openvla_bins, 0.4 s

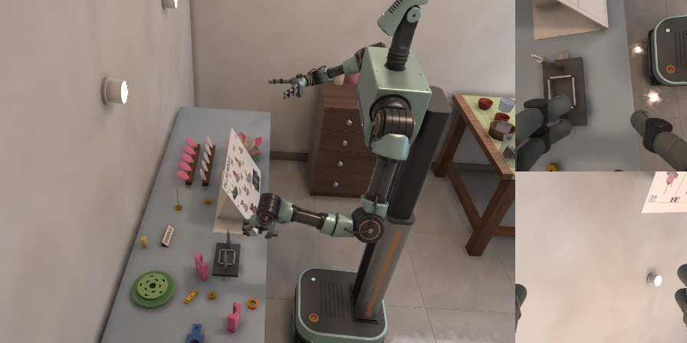R 104 -414 2146, -89 31 -33, 45 57 -69, 126, tips 0 -75 146, 12 74 147, -12 74 147. L 2 227 1579, -14 49 86, 96 27 1, 51, tips 0 35 146, 12 -33 147, -12 -33 147. Base. Camera 2192, 5 -77 -64

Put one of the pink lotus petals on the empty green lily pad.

128 128 129 128 128 128 255 128 128 128 128 128 128 128 128 128 128 128 128 128 128 128 104 128 128 128 128 128 128 128 128 128 131 131 124
